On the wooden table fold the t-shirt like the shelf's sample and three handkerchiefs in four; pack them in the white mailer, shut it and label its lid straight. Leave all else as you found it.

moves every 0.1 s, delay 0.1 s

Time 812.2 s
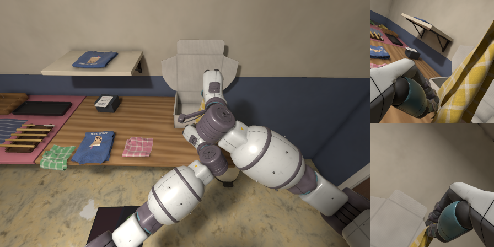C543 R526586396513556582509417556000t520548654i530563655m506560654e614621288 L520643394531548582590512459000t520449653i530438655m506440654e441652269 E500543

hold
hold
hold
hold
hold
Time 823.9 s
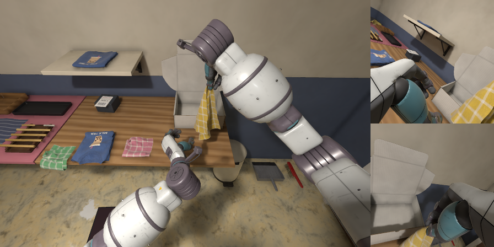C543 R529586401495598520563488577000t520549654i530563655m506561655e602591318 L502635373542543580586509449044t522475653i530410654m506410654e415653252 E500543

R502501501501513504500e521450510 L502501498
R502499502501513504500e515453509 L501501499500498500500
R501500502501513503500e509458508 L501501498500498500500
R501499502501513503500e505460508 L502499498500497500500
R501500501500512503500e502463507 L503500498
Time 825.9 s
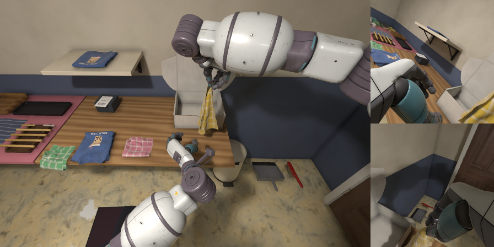C543 R530587404497595531599500511000t521549654i530563655m506560655e603539328 L505636369532543584592509461044t522475653i530410654m506410654e426657251 E500543

hold
hold
hold
hold
hold
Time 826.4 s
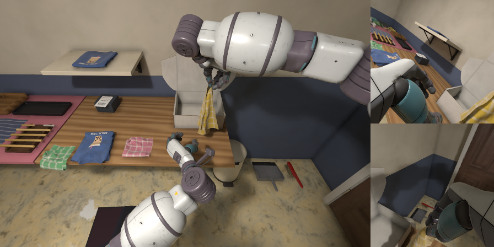C543 R530587404497595531599500512000t521549654i530563655m506560655e603539328 L505636369532543584592509461044t522475653i530410654m506410654e426656251 E500543

hold
hold
hold
hold
hold
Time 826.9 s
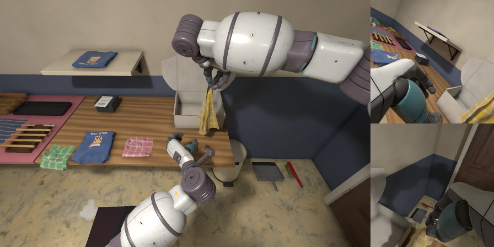C543 R530587404497595531599500512000t521549654i530563655m506560655e603539328 L505636369532543584592509461044t522475653i530410654m506410654e426656251 E500543

hold
hold
hold
hold
hold
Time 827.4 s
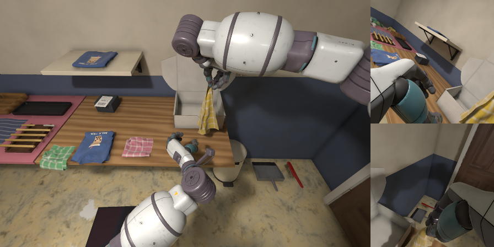C543 R530587404497595531599500512000t521549654i530563655m506560655e603539328 L505636369532543584592509461044t522475653i530410654m506410654e426656251 E500543

hold
hold
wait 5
L502501504500502500500
L505502509500505499500
L507503516500509499500
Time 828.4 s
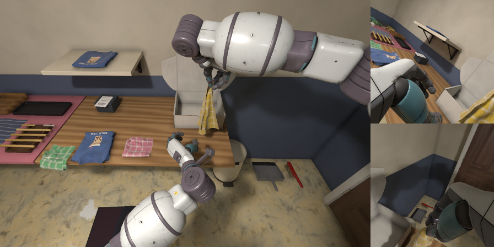C543 R530587404497595531599500512000t521549654i530563655m506560655e603539328 L506636371534543583590509458044t522475653i530410654m506410654e425656252 E500543

L508503521500512499500e482490515
L509503523499514500500
L509504523499514500500
L510504522500514499500
L510504522500513499500e482488518
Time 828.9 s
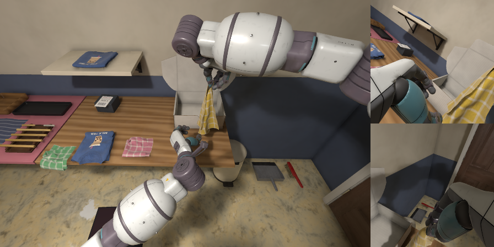C543 R530587404497595531599500512000t521549654i530563655m506560655e603539328 L512638382553543573579508439044t522475653i530410654m506410654e417651260 E500543

L509502518500511500500
L505503513499508500500
L503502506499505499500
L500500502500502500500
L500499500
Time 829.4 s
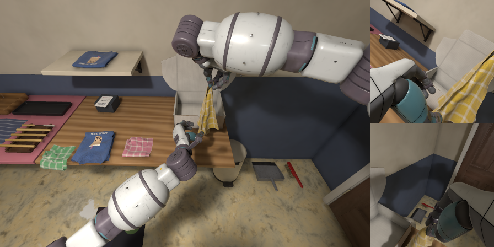C543 R530587404497595531599500512000t521549654i530563655m506560655e603539328 L515639388561543566571507430044t522475653i530410654m506410654e412648265 E500543

hold
hold
L503502505
L505503510
L506503514
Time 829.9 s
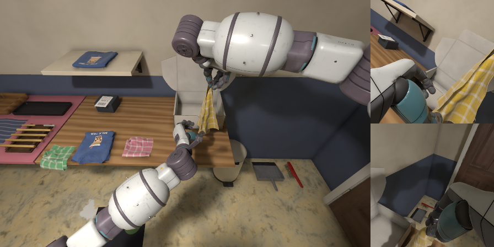C543 R530587404497595531599500512000t521549654i530563655m506560655e603539329 L516640390561544566571507430044t522475653i530410654m506410654e414648266 E500543

L506502514e507497511
L505503514e505496511
L502502514
L500502513
L499501510
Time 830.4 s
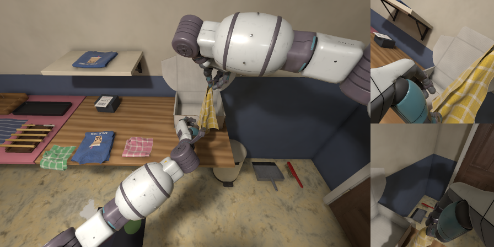C543 R530587404497595531599500512000t521549654i530563655m506560655e603539328 L518641397561544566571507430044t522475653i530410654m506410654e417646271 E500543

L500501508
L500500506
hold
hold
L500500500
